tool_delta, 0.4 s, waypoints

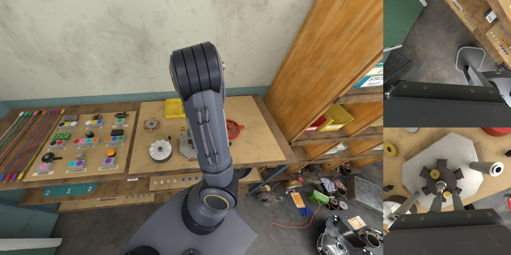R 39 654 401, 0 100 0, 96 0 -29, 25. L -564 413 -113, 0 100 0, 73 0 68, 110. Base. Head -43 52. Camera 739, 0 79 61, 100 0 0

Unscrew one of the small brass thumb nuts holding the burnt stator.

R500500502500499499475 L500500500500500500500 B500500500
